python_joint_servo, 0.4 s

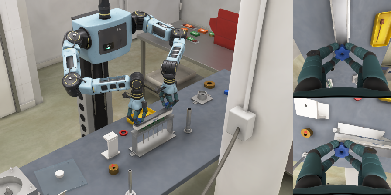R joints 59 37 -61 92 -114 99 128, 507 -179 206, 0 1 -100, -16 99 1, 11, tips 19 -14 130, 19 13 131, -19 14 131, -19 -15 130. L joints 80 16 -90 76 -99 85 -126, 515 37 206, 0 0 -100, -99 11 0, 13, tips 19 14 131, 19 -15 131, -19 -13 130, -19 13 131. Torso joints 813. Base. Camera 1634 -1196 1269, -61 59 -52, 69 72 0
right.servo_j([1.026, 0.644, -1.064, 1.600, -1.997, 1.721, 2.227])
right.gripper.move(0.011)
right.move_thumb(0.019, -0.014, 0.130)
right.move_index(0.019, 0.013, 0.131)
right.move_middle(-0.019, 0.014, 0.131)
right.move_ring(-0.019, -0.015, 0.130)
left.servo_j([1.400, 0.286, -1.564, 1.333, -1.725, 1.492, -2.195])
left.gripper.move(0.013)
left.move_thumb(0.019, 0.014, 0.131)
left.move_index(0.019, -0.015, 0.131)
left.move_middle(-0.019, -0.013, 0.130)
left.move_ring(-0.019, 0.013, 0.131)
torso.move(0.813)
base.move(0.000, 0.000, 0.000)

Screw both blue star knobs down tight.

right.servo_j([1.003, 0.632, -1.030, 1.599, -2.021, 1.739, 2.545])
right.gripper.move(0.013)
right.move_thumb(0.019, -0.017, 0.130)
right.move_index(0.019, 0.015, 0.131)
right.move_middle(-0.019, 0.016, 0.131)
right.move_ring(-0.019, -0.017, 0.131)
left.servo_j([1.410, 0.280, -1.576, 1.326, -1.714, 1.485, -2.525])
left.gripper.move(0.015)
left.move_thumb(0.019, 0.017, 0.131)
left.move_index(0.019, -0.017, 0.131)
left.move_middle(-0.019, -0.015, 0.131)
left.move_ring(-0.019, 0.015, 0.131)
